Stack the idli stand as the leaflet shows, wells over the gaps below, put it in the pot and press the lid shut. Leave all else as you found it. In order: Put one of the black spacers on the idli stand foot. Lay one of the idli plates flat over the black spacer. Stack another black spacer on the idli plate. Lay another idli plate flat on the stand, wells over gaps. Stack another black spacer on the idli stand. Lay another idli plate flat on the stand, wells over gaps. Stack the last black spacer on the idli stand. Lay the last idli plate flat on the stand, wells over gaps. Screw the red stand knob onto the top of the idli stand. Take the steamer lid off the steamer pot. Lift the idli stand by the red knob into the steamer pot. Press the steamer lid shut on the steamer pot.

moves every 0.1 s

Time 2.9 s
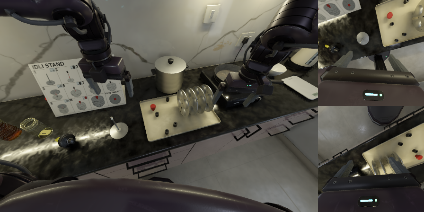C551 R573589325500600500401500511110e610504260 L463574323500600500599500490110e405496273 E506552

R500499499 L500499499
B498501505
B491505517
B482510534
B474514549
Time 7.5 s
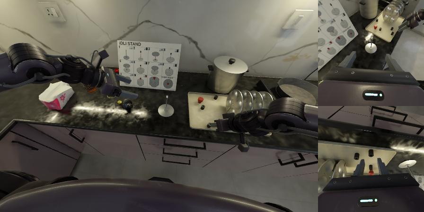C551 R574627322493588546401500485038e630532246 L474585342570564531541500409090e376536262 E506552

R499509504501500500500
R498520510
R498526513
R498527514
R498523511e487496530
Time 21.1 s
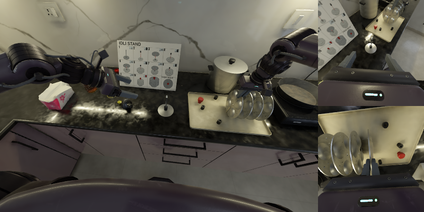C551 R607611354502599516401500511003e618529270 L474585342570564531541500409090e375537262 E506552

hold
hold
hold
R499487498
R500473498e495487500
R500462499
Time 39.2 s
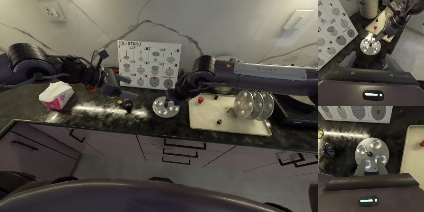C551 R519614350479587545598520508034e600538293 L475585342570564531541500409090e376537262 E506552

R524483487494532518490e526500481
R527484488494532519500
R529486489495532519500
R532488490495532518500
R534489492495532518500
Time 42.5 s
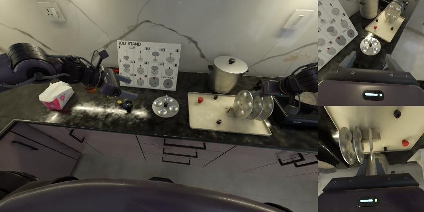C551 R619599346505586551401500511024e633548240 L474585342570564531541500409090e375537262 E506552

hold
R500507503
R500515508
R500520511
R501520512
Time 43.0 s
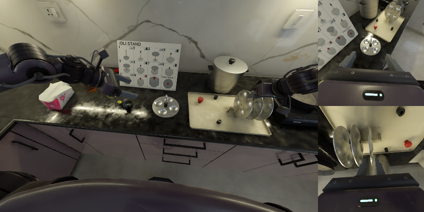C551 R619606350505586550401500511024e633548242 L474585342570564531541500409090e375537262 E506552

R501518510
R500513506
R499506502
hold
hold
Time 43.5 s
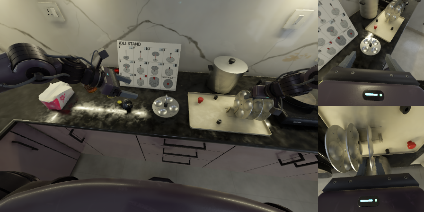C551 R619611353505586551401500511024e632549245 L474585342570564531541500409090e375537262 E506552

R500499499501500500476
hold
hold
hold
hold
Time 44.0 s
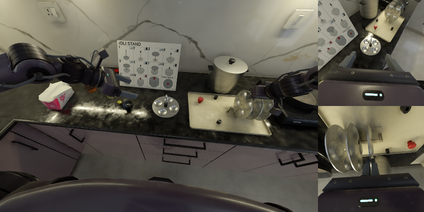C551 R619611353505586551401500511003e632549245 L474585342570564531541500409090e375537262 E506552

hold
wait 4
R498499499
hold
R498499499500500500500
hold
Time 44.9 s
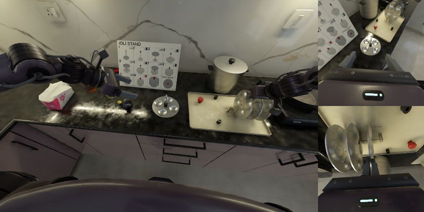C551 R619611353506586551401500511003e632549245 L474585342570564531541500409090e375537262 E506552

hold
R498485499
R498471499
R498460500
R498457500503499499500
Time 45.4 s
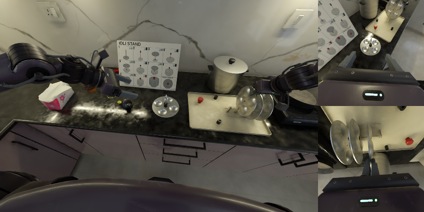C551 R619601353506586551401501511003e632548246 L474585342570564531541500409090e375537262 E506552

R497464502513497495500
R496475503522495491500
R492481502528493488500
R487484502530491487500
R481487501529491487500
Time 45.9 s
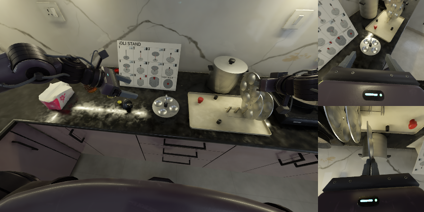C551 R615587355511557581401515503003e634550228 L474585342570564531541500409090e375537262 E506552

R477488500526492487500
R475489499524493487500
R470490498523493487500
R466490497522493486500
R462490496522493485500
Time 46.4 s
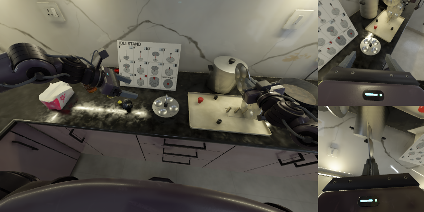C551 R600582355507513599408539501003e633551222 L474585342570564531541500409090e376537263 E506552

R453491495523492484500
R446492493522492482500e499519554
R444494493519494482500e494520556
R444495493516495482500e490520553
R444500493513496483500e486525547
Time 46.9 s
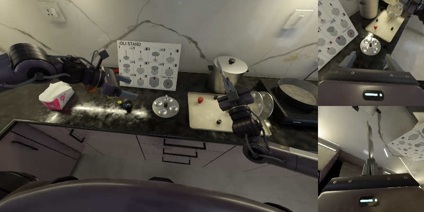C551 R572580352492478597424565509003e631561247 L474585342570564531541500409090e376537262 E506552

R443501493511496483500e484530537
R444504493508497483500e482534527
R445506493506499483500e480535523
R445508493503500483500e477536520
R446511494501500483500e475535517
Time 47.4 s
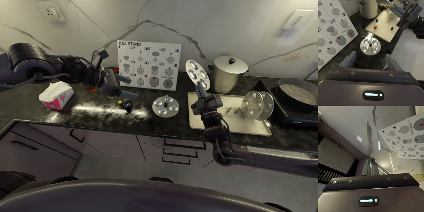C551 R541583348479470593448584516003e621579262 L474585342570564531541500409090e376537262 E506552

R447514494499502483500e471536516
R449517494497504482500e465540512
R451522495495505481500e460542508
R455527495492507480500e453545501
R462534495489510479500e445549491
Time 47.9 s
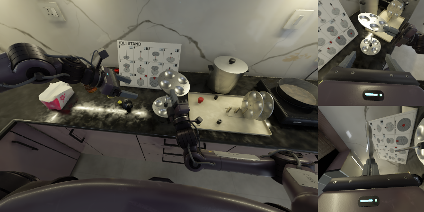C551 R514594346479485597481598511003e601602267 L475585342570564531541500409090e376537262 E506552

R473537496488511481500e445544481
R487532497493507488500e464529479
R498522498498503495500e486514483
R503511499e497505491
R502502499
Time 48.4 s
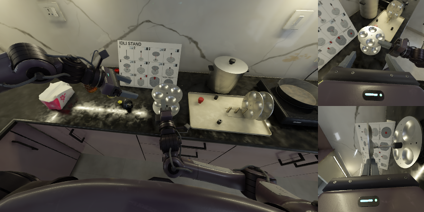C551 R507609346490500599500600500003e585616258 L475585342570564531541500409090e376537263 E506552

hold
hold
hold
hold
R503498499
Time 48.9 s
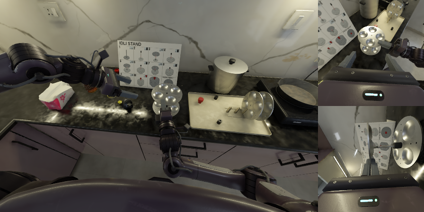C551 R507609346489500599500600500003e585616258 L475585342570564531541500409090e376537262 E506552

hold
hold
hold
hold
R501501498500499500500
R501503498500498500500
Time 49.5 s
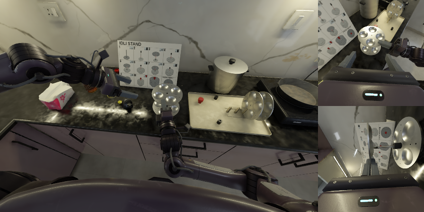C551 R507609346488500599500600500003e586615258 L475585342570564531541500409090e376537262 E506552

R502504499500498500500
R502505500
R501505499501499500500
R500504498
R500504499
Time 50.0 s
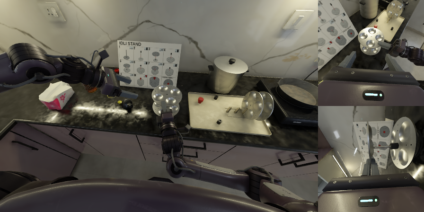C551 R507612346486500599500600500003e588615257 L475585342570564531541500409090e376537262 E506552

R501505499
R501505499
R501503499
hold
hold
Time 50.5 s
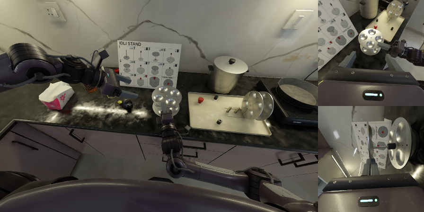C551 R507614346486500599500600500003e588615257 L475585342570564531541500409090e376537262 E506552

R501508499499500500500
R501518499
R501525499498500500500
R501534499494500499500
R501535499491500500500
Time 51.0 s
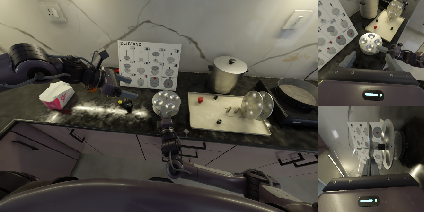C551 R507625346486501599502600499003e587616255 L475585342570564531541500409090e376537263 E506552

R501520500494501501516
R501508498e499499502
R501501498499500500500e501498504
hold
hold
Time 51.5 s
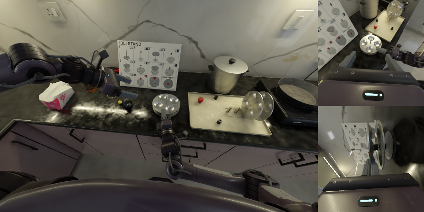C551 R507629346487505599501600495003e586616255 L475585342570564531541500409090e376537262 E506552

R501499499
hold
hold
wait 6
R501500499
hold
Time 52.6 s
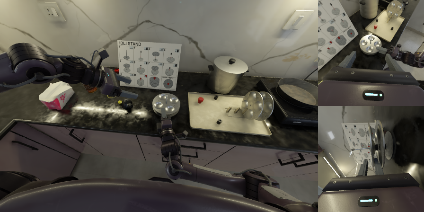C551 R507629346487505599501600495019e586616255 L475585342570564531541500409090e376537262 E506552

hold
hold
R502499486
R505498473500499499500
R508497466501494495500
R512496466501488491514
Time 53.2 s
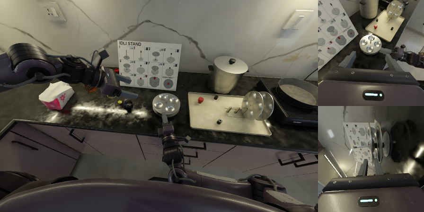C551 R509628337483505598504600495019e592616250 L475585342570564531541500409090e376537262 E506552

R522495471501482485500
R532495478502477480519
R539496484502475477500
R544496487501476476500
R547497490500477475500
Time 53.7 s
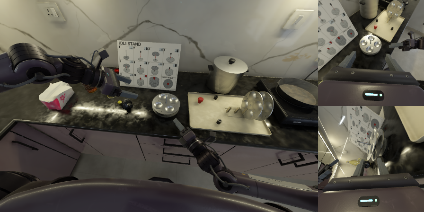C551 R526626325450516585540591506038e625584243 L474585342570564531541500409090e376537262 E506552

R549498493499477473500
R551499497499478472500
R553500499499479472500
R555501502498480471500
R555501504498481470500
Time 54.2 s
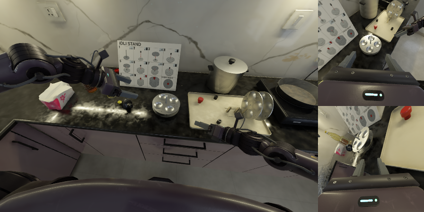C551 R554626324437549560574561529038e634554227 L474585342570564531541500409090e376537263 E506552

R556502506498481469500
R557501507498481469500
R555500508499482469500
R553500509499484469500
R544500508499487474500
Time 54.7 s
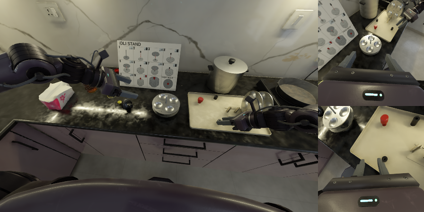C551 R584627327458581541582515555038e634552229 L474585342570564531541500409090e375537263 E506552

R532499506499490481500
R518499504500494489500
R506499502500498495500
hold
hold
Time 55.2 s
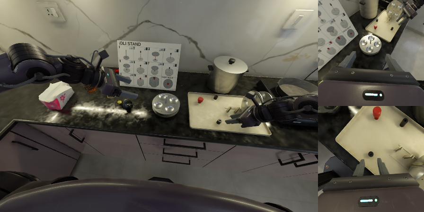C551 R593627329470588536578500563038e634554233 L474585342570564531541500409090e375537262 E506552

hold
hold
hold
R498500499
hold
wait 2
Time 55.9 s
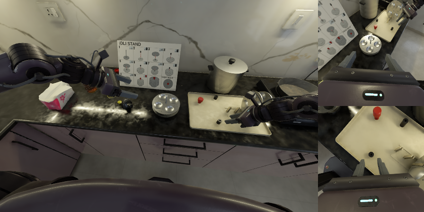C551 R592628329471588536578500563038e634554234 L474585342570564531541500409090e375537262 E506552

R497509503
R493519508
R491526510e498510518
R491527511501500500500e497510519
R492522509e497509516
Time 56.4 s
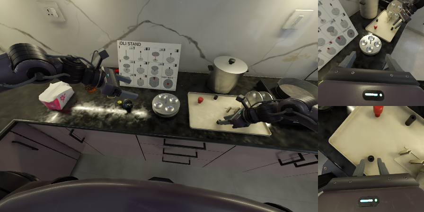C551 R589638334470588536578500563038e633558240 L474585342570564531541500409090e375537262 E506552

R494517506
R497509502
hold
R500499499
R500499499500500500462
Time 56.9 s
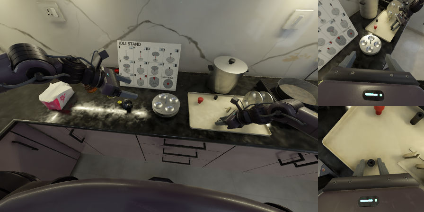C551 R588643336470588537578500563038e632560242 L474585342570564531541500409090e375537262 E506552

hold
hold
hold
hold
hold
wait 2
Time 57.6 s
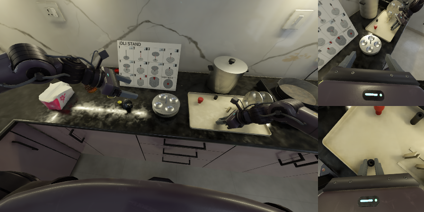C551 R588643336470588537578500563020e632560243 L474585342570564531541500409090e376537262 E506552

R500487499
R499474500
R495463501
R490459502
R479460505
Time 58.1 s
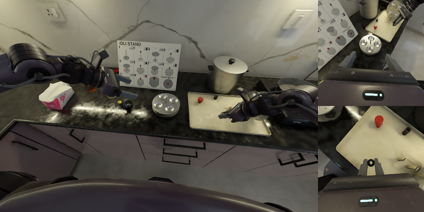C551 R585627337470588537578500563020e633557242 L474585342570564531541500409090e375537262 E506552

R468464508500499501500
R461468511
R459471512
R457474512501499500500
R456476512e486499537
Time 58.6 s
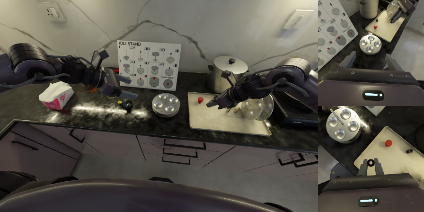C551 R563611343469588537577500564020e629558257 L474585342570564531541500409090e376537262 E506552

R455478512e483496539
R455480513500499501500e479490541
R454482513e477485539
R454484514500499500500e474481538
R453487514501499500500e472484535
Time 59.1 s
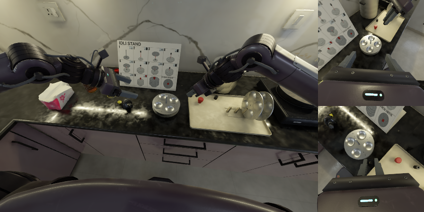C551 R540601350468588536576501565020e617551278 L474585342570564531541500409090e376537262 E506552

R453490513501499500500e470484532
R453494513500498500500e466484531
R454499514500498500500e464491529
R461508512500497500500e467500524
R471516509500497499500e474504517
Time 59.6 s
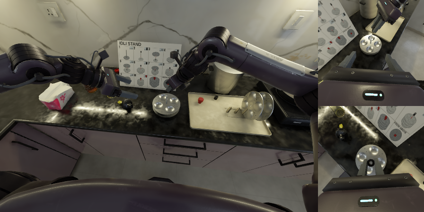C551 R514602358468588534573500568020e600546294 L475585342570564531541500409090e376537262 E506552

R485520504
R496518500501499500500
R502510498
hold
hold
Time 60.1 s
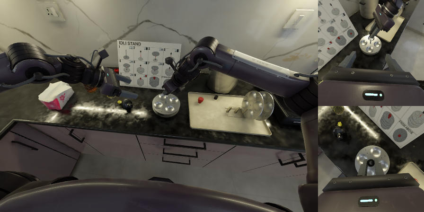C551 R511608359468588534572499569020e596548296 L475585342570564531541500409090e376537262 E506552

hold
R500500499
hold
R502499498
hold
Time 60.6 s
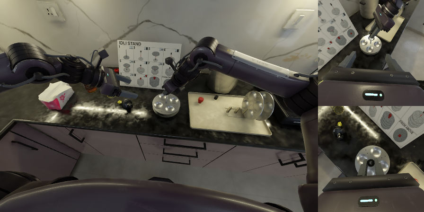C551 R512608359468588534572499569020e596548296 L475585342570564531541500409090e376537262 E506552

hold
hold
R501500499
R502501499
R503501499
R503503499
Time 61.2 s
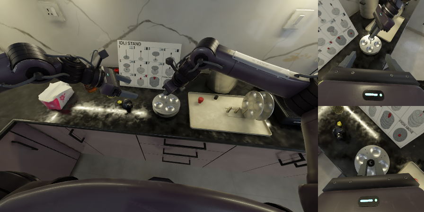C551 R512608359468588534572500569020e597548295 L475585342570564531541500409090e376537262 E506552

R502504499
R501505499
R500505499
R500505498
hold
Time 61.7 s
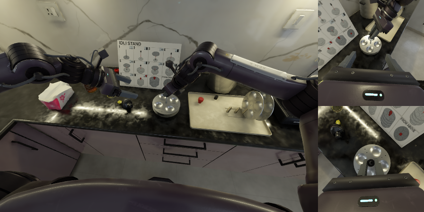C551 R512611359468588534572500569020e597550295 L475585342570564531541500409090e376537262 E506552

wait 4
R501499499
hold
hold
R501508499
R501518499
R501526498
